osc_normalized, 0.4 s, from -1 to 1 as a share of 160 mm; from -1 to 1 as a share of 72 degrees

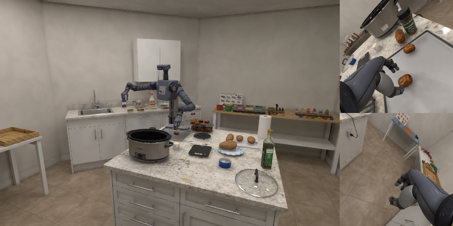R 520 -291 288, 0 -1 -100, 97 26 0, 22, tips 15 21 124, 15 73 126, 7 43 74, -10 40 66, -21 39 59. L 461 591 79, 0 0 -100, -91 -42 0, 49, tips 15 -15 124, 24 -79 125, 6 -79 125, -10 -40 66, -21 -39 59. Base. Camera 1956 1990 715, -69 -69 -22, -71 71 0

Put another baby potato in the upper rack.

[0.000, 0.000, 0.000, 0.000, 0.000, 0.000, 0.54, 0.000, 0.000, 0.000, 0.000, 0.000, 0.000, 0.000, 0.000, 0.000, 0.000, 0.000, 0.000, 0.000, 0.000, 0.000, -0.008, 0.002, -0.280, -0.006, 0.002, 0.007, -0.02, 0.000, 0.000, 0.000, 0.000, 0.000, 0.000, 0.000, 0.000, 0.000, 0.000, 0.000, 0.000, 0.000, 0.000, 0.000, 0.000, 0.000, 0.000]
